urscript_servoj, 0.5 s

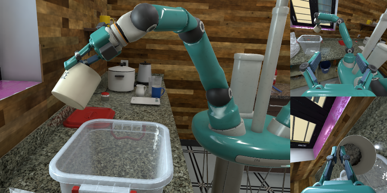R joints 32 17 65 -67 58 -53, 431 -720 1231, 8 -82 -57, -58 43 -69, 8. L joints 7 8 98 58 107 77, 347 115 1313, -33 -94 -10, -94 31 12, 96. Torso joints 563. Camera 1020 -512 1324, -96 -1 -27, -3 100 5
servoj([0.5502, 0.3046, 1.1357, -1.1681, 1.0081, -0.9325]) # right
rq_move(233) # right
servoj([0.1154, 0.1332, 1.7068, 1.0085, 1.8717, 1.3489]) # left
rq_move(0) # left
set_torso([0.563])

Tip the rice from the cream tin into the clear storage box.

servoj([0.4529, 0.3620, 1.1326, -1.3248, 0.9966, -0.6428]) # right
rq_move(255) # right
servoj([0.1162, 0.1329, 1.7073, 1.0083, 1.8729, 1.3480]) # left
